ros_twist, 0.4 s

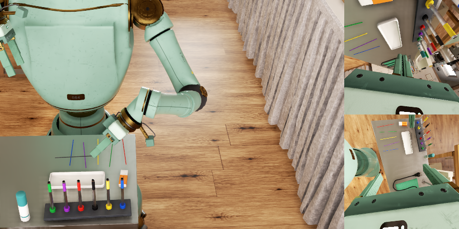R 366 -134 306, 29 33 -90, 95 0 30, 110. L 521 84 118, 17 -70 -70, 86 -24 45, 1. Camera 1615 172 1098, -79 9 -61, 8 100 4

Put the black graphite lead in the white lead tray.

right_twist: {linear: {x: 0.000, y: 0.000, z: 0.000}, angular: {x: 0.00, y: 0.00, z: 0.00}}
right_gripper: {position: 0.110}
left_twist: {linear: {x: -0.004, y: 0.001, z: -0.087}, angular: {x: -0.19, y: 0.62, z: 0.30}}
left_gripper: {position: 0.003}
